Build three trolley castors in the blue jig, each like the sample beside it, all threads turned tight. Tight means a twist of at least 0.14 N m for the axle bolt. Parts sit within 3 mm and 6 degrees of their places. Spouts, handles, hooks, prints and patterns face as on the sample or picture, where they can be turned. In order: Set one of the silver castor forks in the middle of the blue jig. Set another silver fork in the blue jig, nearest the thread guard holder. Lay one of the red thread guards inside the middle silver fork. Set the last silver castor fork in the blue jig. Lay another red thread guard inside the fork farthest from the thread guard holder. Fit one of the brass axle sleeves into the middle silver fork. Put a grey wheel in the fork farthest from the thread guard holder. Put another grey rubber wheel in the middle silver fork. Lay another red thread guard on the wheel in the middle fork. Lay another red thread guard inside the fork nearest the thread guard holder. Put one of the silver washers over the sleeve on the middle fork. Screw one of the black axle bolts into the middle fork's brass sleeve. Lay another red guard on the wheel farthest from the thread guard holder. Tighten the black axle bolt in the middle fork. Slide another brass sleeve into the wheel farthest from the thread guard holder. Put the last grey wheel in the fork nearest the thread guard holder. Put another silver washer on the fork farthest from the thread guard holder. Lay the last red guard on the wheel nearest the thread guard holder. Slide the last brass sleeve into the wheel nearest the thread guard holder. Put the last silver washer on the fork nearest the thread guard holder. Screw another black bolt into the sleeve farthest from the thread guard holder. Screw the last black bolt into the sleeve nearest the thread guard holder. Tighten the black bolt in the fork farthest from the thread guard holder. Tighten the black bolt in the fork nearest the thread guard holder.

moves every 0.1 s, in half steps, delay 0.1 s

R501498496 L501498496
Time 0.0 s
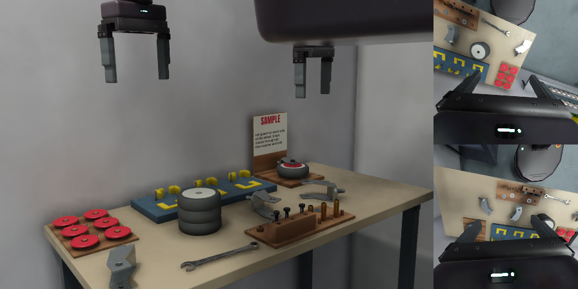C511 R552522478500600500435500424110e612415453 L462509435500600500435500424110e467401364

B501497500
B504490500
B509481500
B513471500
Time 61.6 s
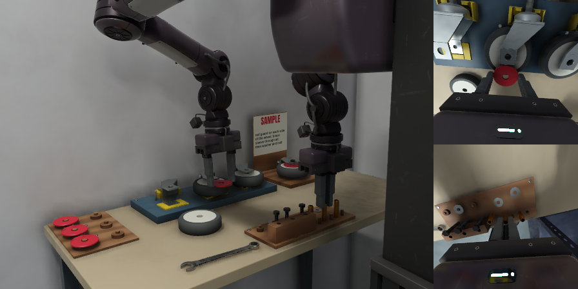C511 R555582462500600500591500542010e594480516 L499578498505600493582500557055e454477451

L478498530
L479498532
L482498524
L488498514501500502510
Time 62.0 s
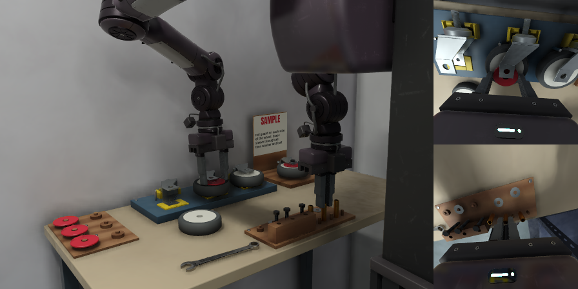C511 R555582462500600500591500541010e594480516 L495578504505600493582500557055e456476453

L495498506501500502508
L500500500500500500500
L501500497
hold
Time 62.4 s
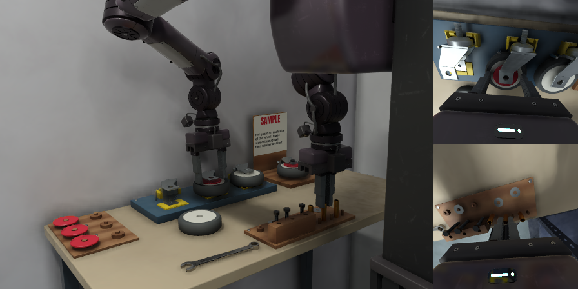C511 R555582462500600500591500541010e594480516 L493578507504600493583500556065e457476454

hold
R501496497
R500482500
R495462504
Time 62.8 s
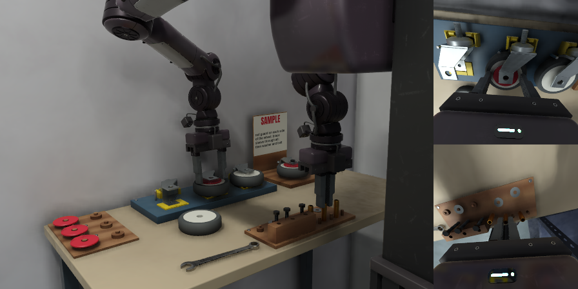C511 R555582462500600500591500542010e594480516 L493578507504600493583500556063e457476454

R476442516500496500500
R455430531499494498500 L499496498
R431438547499494498500 L499482498500496500500
R412454561500494500500e475454500 L497464497500490500500
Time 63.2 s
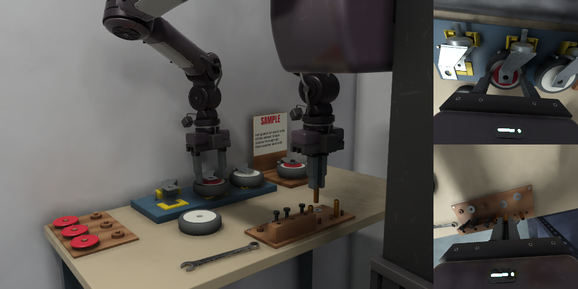C511 R552572465500600500590500543010e593472518 L493578507504600493583500556063e457476454

R404472568500492500500 L487442493500476500500e481462491
R400482569501492502500 L475422487500458500505e469444480
R400490569503492501500 L450416474500442500500e451440457
R400498569503492501500 L425426463500432500500e442440441
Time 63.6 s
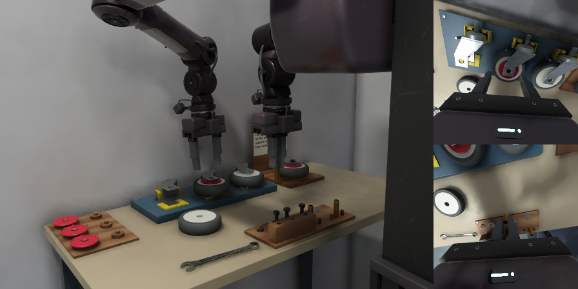C511 R532563479501600499588500548010e586464517 L491569506505600494574500568063e452468451

R400502569500492500500 L408444453500426500500e441458424
R403500570501492502500 L399460452500422500500e445476417
R410504566501494502500 L394476449498418501500
R424508557503496501500 L393484452500418500500
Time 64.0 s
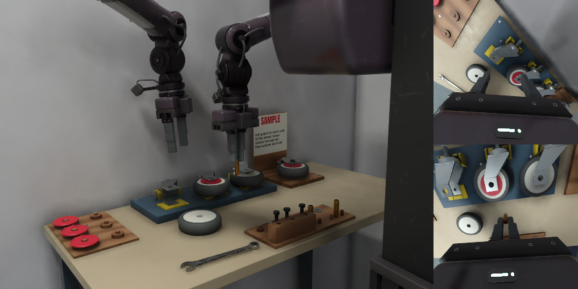C511 R509563495501600499585500553010e572464512 L473554498508600498529500596068e438458434

R448512541 L392494450500416500500
R470510526501498502500 L394498449500416500500
R491506511 L394508449498416501500
L396518451499418503500
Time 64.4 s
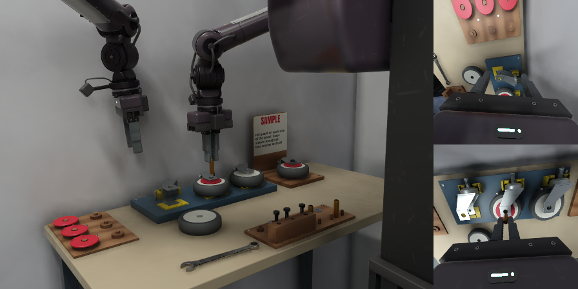C511 R493565507500600500583500556010e561466505 L445552486508600504457500590068e430460413

L397530453499418503500e493512458
L402546453500420500500e497512470
L412564460500424500500e500528485
L428582466501430502500
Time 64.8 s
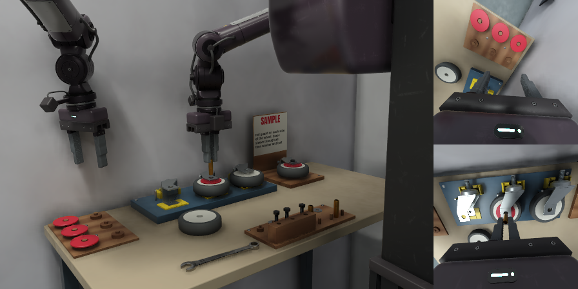C511 R493566507500600500583500556010e562466505 L424557477504600506416500554068e429463402

L453590477501438502500
L475584487501448502500
R504498499 L492564494501466502500
L499540498500482500500
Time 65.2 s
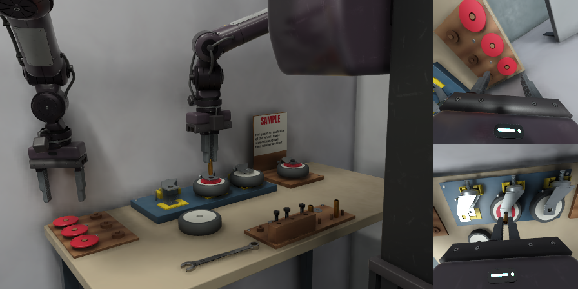C511 R493566507500600500583500556010e562466505 L410576470501600507400501505068e429471403

L502518499
hold
L504498499501500502500
L504496499
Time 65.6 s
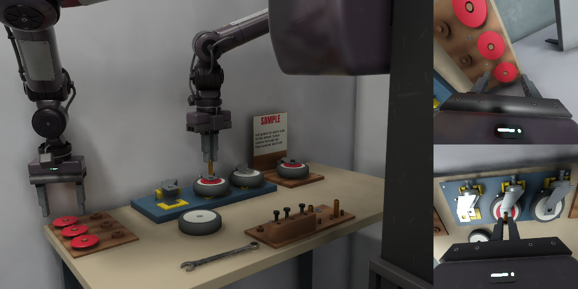C511 R493565507500600500583500556010e562466505 L409584470500600507400501492068e430474405

hold
hold
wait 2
R506500498 L504496499
hold
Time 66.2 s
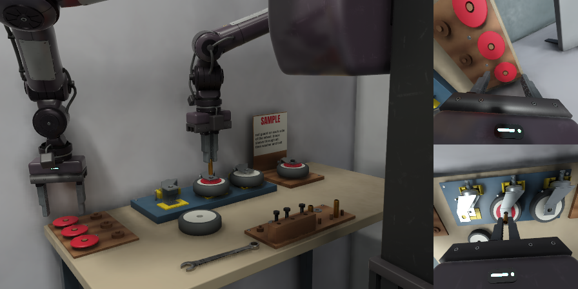C511 R493566507500600500583500556010e561466505 L409584470499600507400500492068e430474405

hold
hold
R504502499 L504508499
R504506499 L504518499
R504514499 L504520499
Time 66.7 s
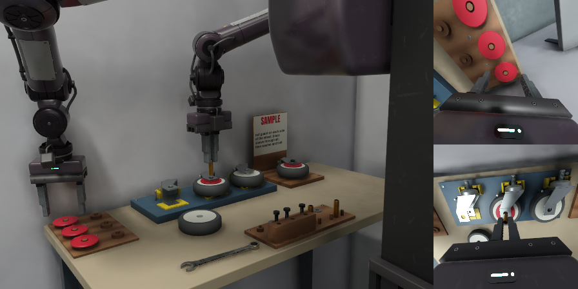C511 R493566507500600500583500556010e562467505 L409585470499600508400500492068e430474405

R504520499 L504514501500500500483
R504522499 L502506499
R504520499
R504510499
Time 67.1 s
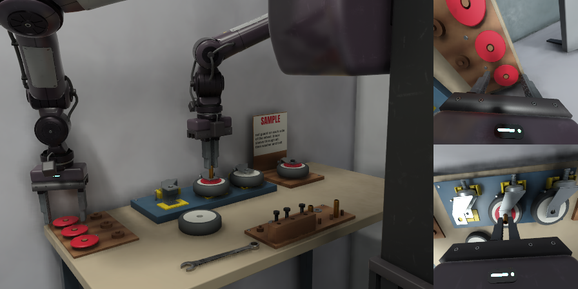C511 R493570507500600500583500556010e561469504 L409589470500600507400500492068e430476406

R504502499 L504498499
hold
hold
hold
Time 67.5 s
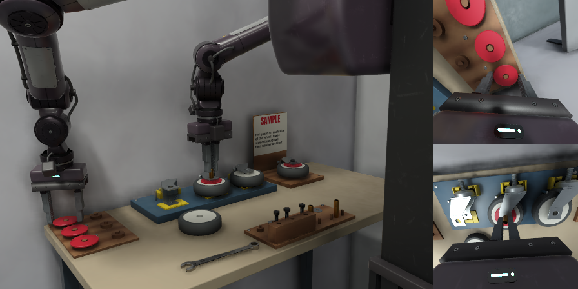C511 R493572507500600500583500556010e561470504 L409589470500600507400500492055e430476406

L504498499500500500495
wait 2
R504508499
R504518499 L501498497
R504520499502500499500
R504514499502500499510
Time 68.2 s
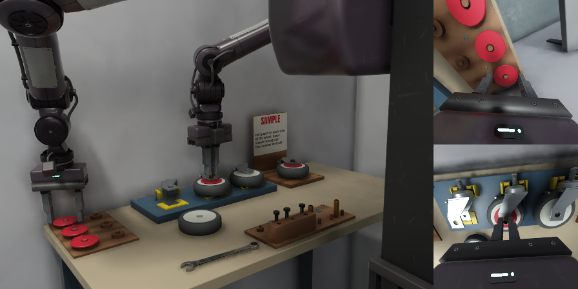C511 R493574507500600500583500556010e560472504 L409589470500600507400500492055e430476406

R504506499500500500508
hold
L504498499
hold
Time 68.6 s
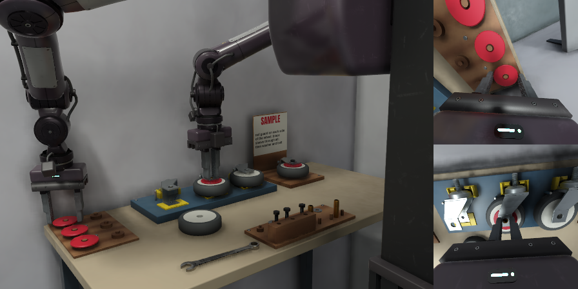C511 R493576507500600500583500556018e560473503 L409589470500600507400500492055e430476406

hold
R503496497
R509486495
R518476490
R540478473e528480523
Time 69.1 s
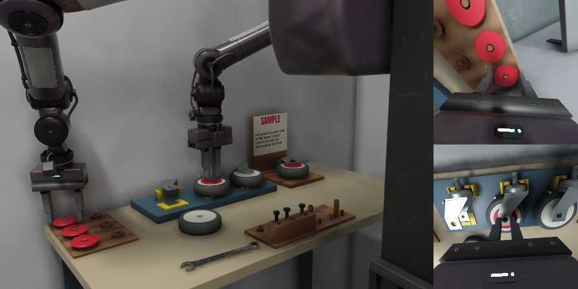C511 R493575507500600500583500556018e560472503 L409589470500600507400500492055e430476406

R567484454500500500514
R590490438
R602494430
R607496427
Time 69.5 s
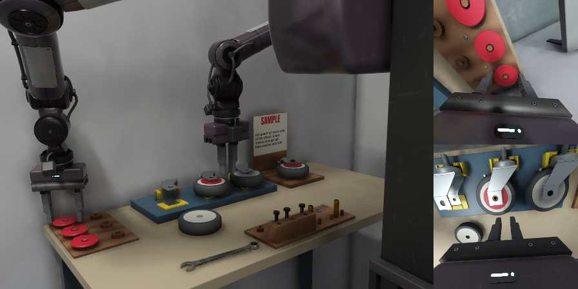C511 R506572498500600500583500556018e572468511 L409589470500600507400500492055e430476407

R606498425
R606504425e551506515
R604508425e543506512
R596514432e536512508
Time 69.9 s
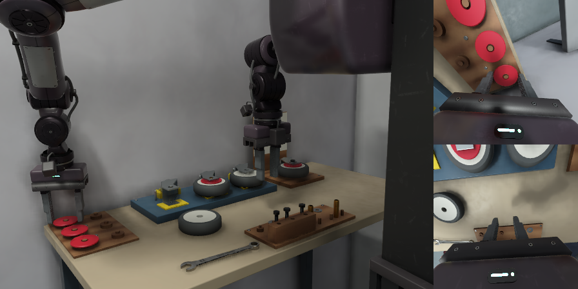C511 R527571484500600500583500556032e586469517 L409589470500600507400500492055e430476407

R583522443
R557526461
R531524478
R512514492
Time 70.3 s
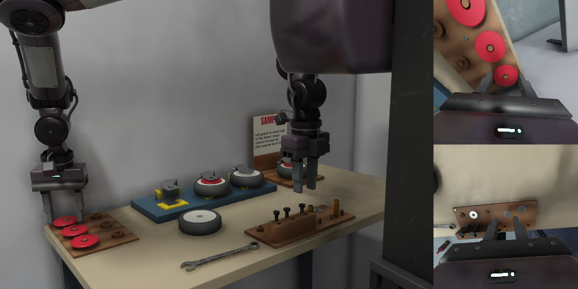C511 R547576470500600500583500556032e592473517 L409589470500600507400500492055e430476407

hold
R502500499
hold
R502502499
R502510499
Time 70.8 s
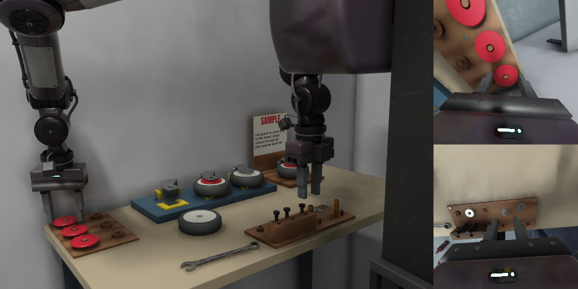C511 R548578469500600500583500556032e593474517 L409589470500600507400500492055e430476407

R502520499
R502532499
R502540499
R504538499
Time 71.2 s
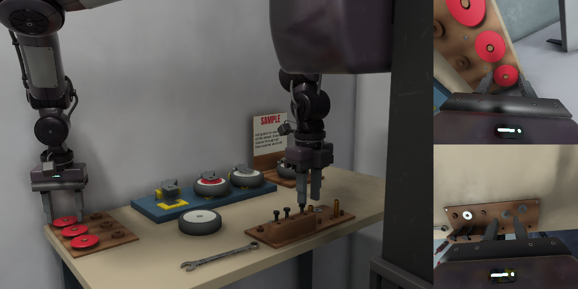C511 R548583469500600500583500556032e592477517 L409589470500600507400500492055e430476407

R504532499
R502524499
R501514497500500500486
R502506499
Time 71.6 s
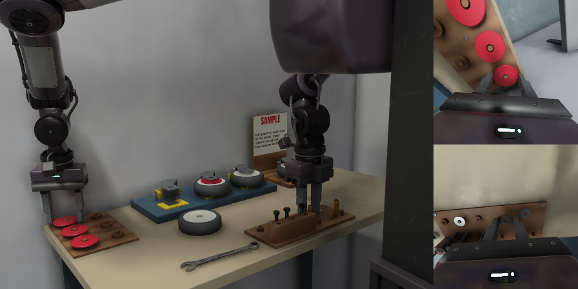C511 R548589469500600500583500556032e592482516 L409589470500600507400500492055e430476407

hold
hold
hold
hold
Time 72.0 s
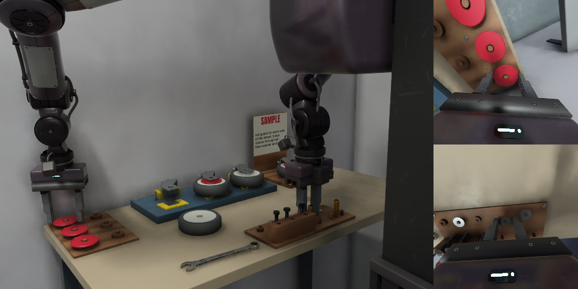C511 R548590469500600500583500556024e592482515 L409589470500600507400500492055e430476407

R504500499
R502486499
R499468503
R488440508
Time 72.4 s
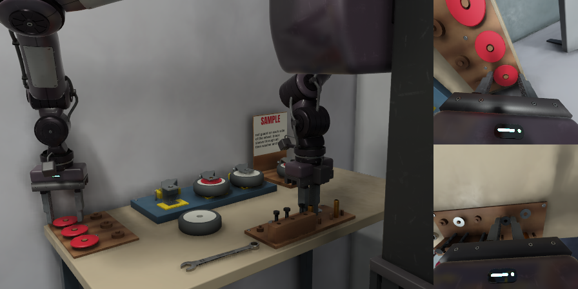C511 R548589469500600500583500556021e592482516 L409589470500600507400500492055e430476407

R476422516e493446511
R454422533
R433432548
R417450557
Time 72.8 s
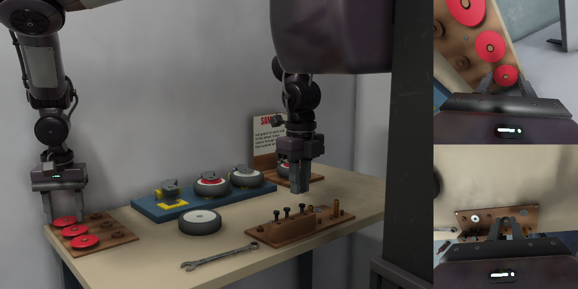C511 R542574473500600500583500556021e591472517 L409589470500600507400500492055e430476407

R409470564
R406484567
R405494565
R407500565
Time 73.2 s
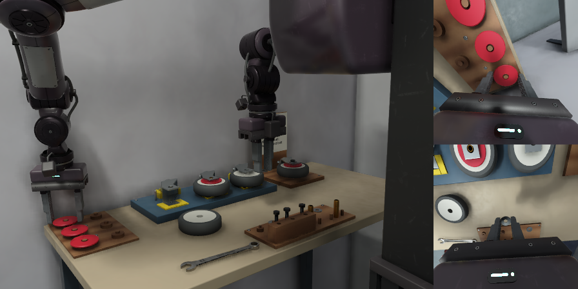C511 R522567487501600500583500556021e582466516 L409589470500600507400500492055e430476407

R409502564501498502500e434498468
R416504560
R428506552
R453510536
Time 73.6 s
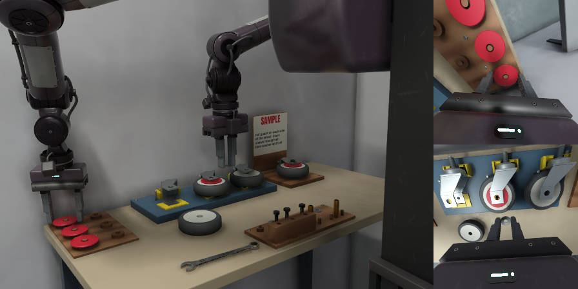C511 R503567500500600499582500557021e568466509 L409588470500600507400500492055e430476407

R473510521
R490506509
R501502502
hold
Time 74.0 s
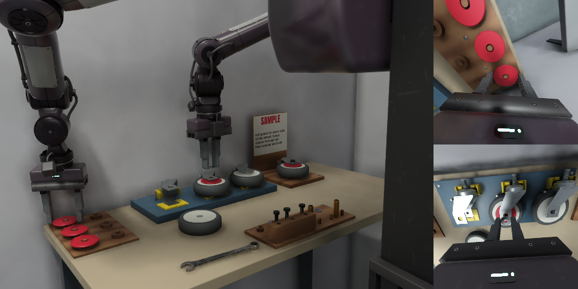C511 R493569507500600500582500557021e561468504 L409589470500600507400500492055e430476407

hold
R504510499
R504522499
R503524497
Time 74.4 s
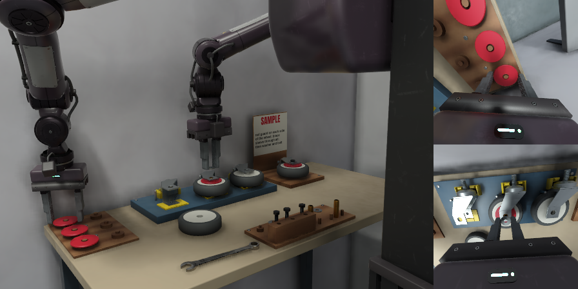C511 R493571507500600500582500557021e561469504 L409589470500600507400500492055e430476407

R504522499
R504516499
R504510499500500500506
hold
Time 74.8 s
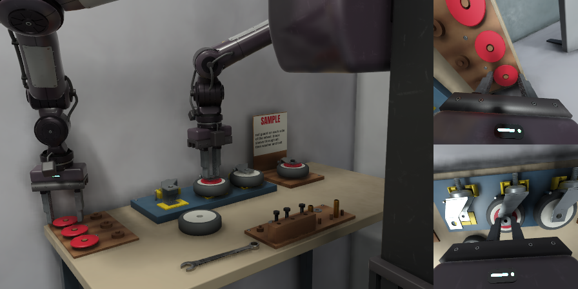C511 R493576507500600500582500557021e560472503 L409589470500600507400500492055e430476407

hold
hold
R504500499
hold
L502494499500502500500
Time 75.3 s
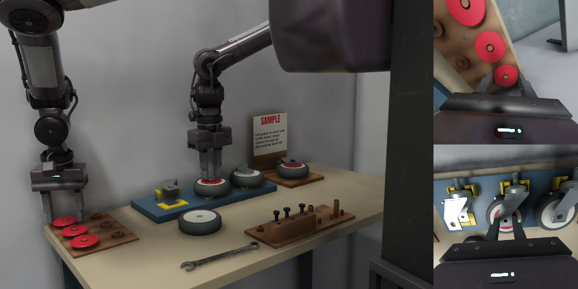C511 R493576507500600500582500557027e559473502 L409589470500600507400500492055e430476407

L504480499500506500500
L508464500500516500500
L526446502500540500500
R504498499 L551438501500564500500
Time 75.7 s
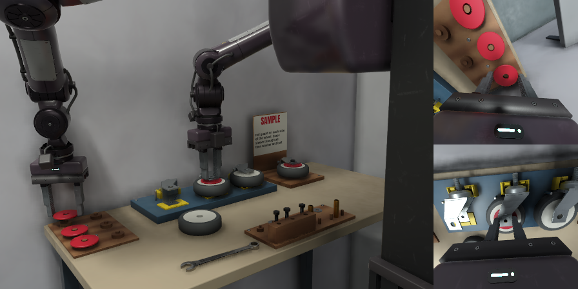C511 R493576507500600500582500557027e559473502 L410583470500600507400500503055e430474405

R505488496500498500500 L578452503500582500500
R508476491500490500500 L597472503500594500500
R521472473501474502500 L604488503500600500500e500488519
R538476448500456500495 L604496503500602500500e501490531
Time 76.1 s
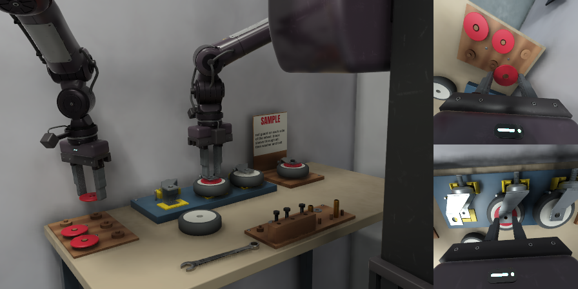C511 R494573506500600500578500562027e560471503 L428575471505600506423500563055e429469402

R553486427500434500500 L600496504500600500500e503494537
R560492412500418500500 L597498501500600500500
R564496409500410500500e509464508 L597498501500600500500
R562498409500408500500 L599500502500600500500
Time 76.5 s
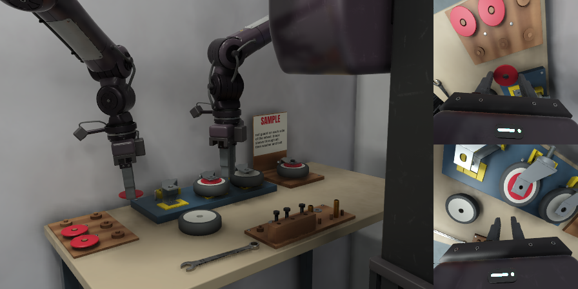C511 R505571489500600500535500594022e566464508 L450574472507600501490500599055e429467408

R562500409500408500500 L600502506500598500500
R562500411499408498500 L599508509499596498500
R564500411499408498500 L579524519499584498500
R564500409500410500500 L555536527500568500500e535512579
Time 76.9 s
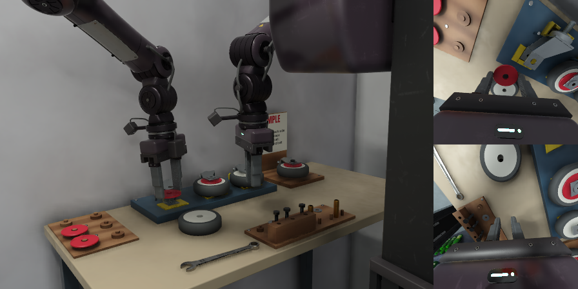C511 R519571469500600500465500594022e565457507 L471576474506600495560500580055e433467422

R559504414500422500500e479500486 L525536526502546499500
R551506428499436498500e484524490 L502528520502528499500
R534510447499458498500e496538499 L497516509500514500500
R520514469498478501500e504538505
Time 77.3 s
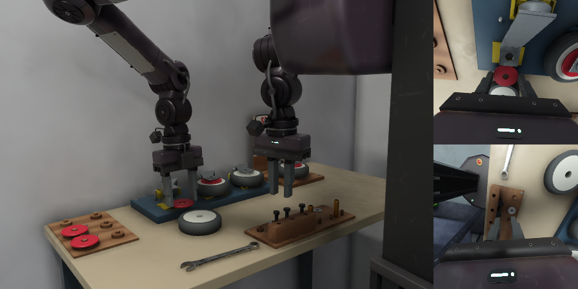C511 R531572452500600500420500561022e560458504 L475584479505600493582500557055e439470434

R511510488e508522506
L504500499
hold
hold
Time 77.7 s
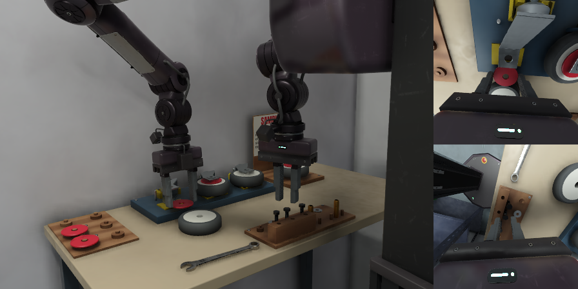C511 R532574450500600500417500556022e560463504 L475584479505600493583500556055e439470435

R501500497
hold
hold
R501500497
hold
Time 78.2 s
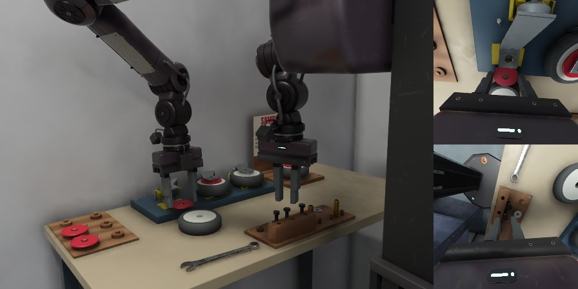C511 R532574449500600500417500556022e560463504 L475584479505600493583500556055e439470435

hold
hold
L502502499503500503500
L502504499506500505500
L499504504503500503500
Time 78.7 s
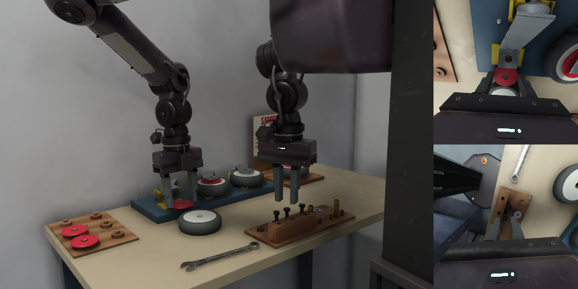C511 R532574449500600500417500556022e560463504 L475584479504600494583500556055e439470435

R502500499 L493504511
R502506499 L488502521
R503512501500498500500 L484500528
R504514501e505516503 L479498532
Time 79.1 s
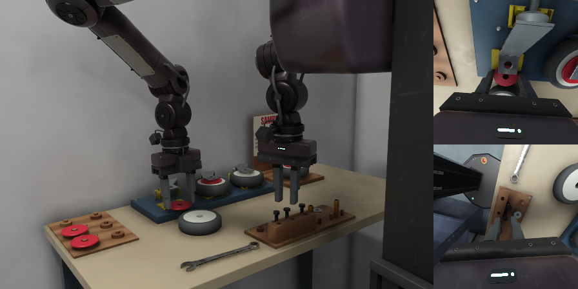C511 R532574449500600500417500556022e560464504 L473585482503600496583500556055e440470436

R504514499500498500500e507524502 L477498534
R504514499e511524507 L485498526
R504512499500500500478e510522505 L492502515501500502510
R504506499e508514504 L497502505501500502508
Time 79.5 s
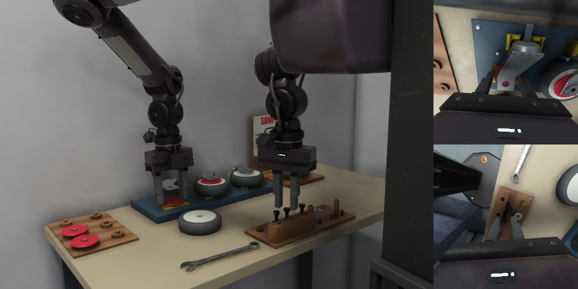C511 R532578450500600500416500555022e561468504 L468586489503600495583500556055e442470439

hold
R502500499
hold
hold
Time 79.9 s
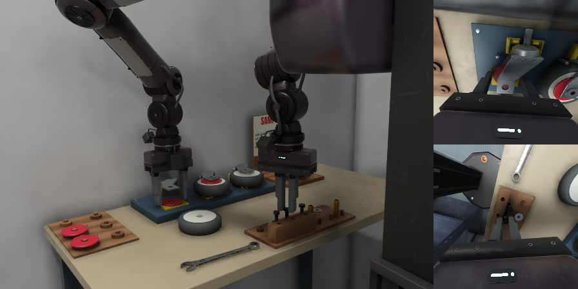C511 R532579450500600500416500555012e562470505 L468586490502600496583501556063e442471439

R502496499 L502496499
R502482499 L504482499
R502464499 L501464497
R502442499 L498442494
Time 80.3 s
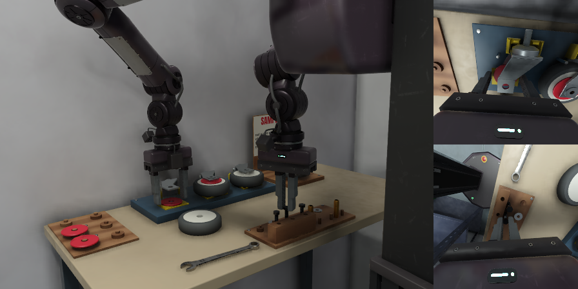C511 R532577450500600500416500555011e562469505 L468585490502600496583501556063e442470439

R496428508 L490428488502500499505
R479436534 L474442479
R459452563502498499500 L456468468
R441468586500496500500 L433488452501500502500e474480445
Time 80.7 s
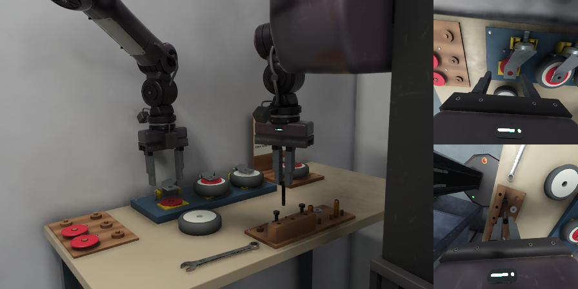C511 R531565452500600500416500555011e565460507 L466573488502600497583500556063e437463432

R432480599 L411496438
R430490606501498502500 L403498430503500501500
R430496606 L402500428
R432498605502498499500 L401500426
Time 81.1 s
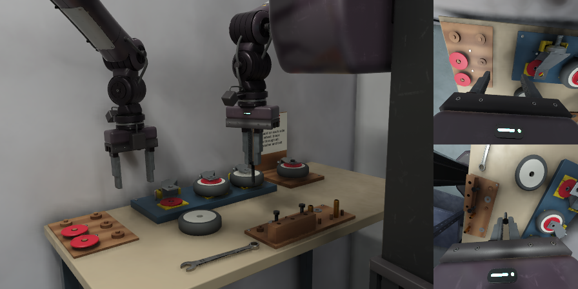C511 R515559474500600499415500553011e569454510 L446570475501600498583500556068e431460415

R434500603500496500500e482500491 L405498431501500502500e490512421
R436504598e464508478 L421502441e494512441
R443508585503498501500e475506487 L439510454501500502500e499512463
R460510561e464518478 L462534472e500520485
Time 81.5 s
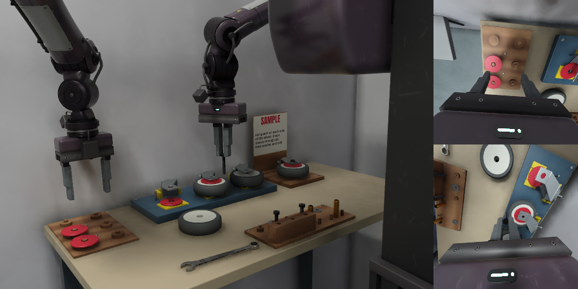C511 R501559495500600499414501552011e565454507 L427571461501600499582500557068e429462398

R480512536e471518480 L482558483501498502500e500524515
R492508515 L493556492
L499540496503500501500
L504520499
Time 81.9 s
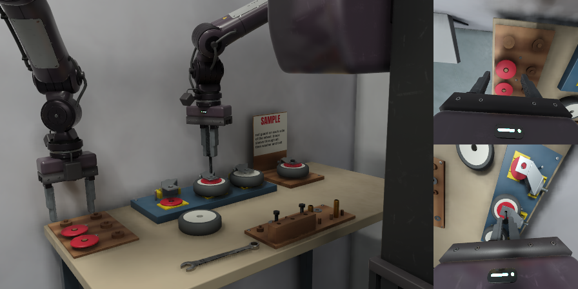C511 R493562507500600500414500551011e560457503 L419581456500600499582500557068e429466398

hold
hold
hold
hold
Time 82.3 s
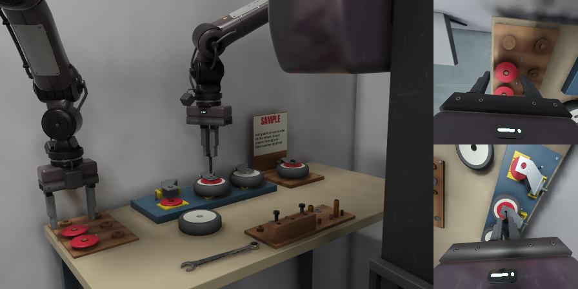C511 R493562507500600500414500551011e560457503 L419584456500600500582500557068e429467398

hold
R504498501
hold
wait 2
R504502499 L503508501
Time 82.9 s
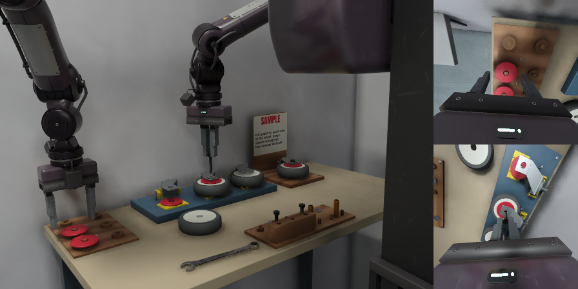C511 R493562507500600500414500551011e560457503 L419584456500600500582500557068e429467398

R504506499 L503518501
R504510499 L504518501
R504512499 L504514499500500500483
R504512499 L502506499
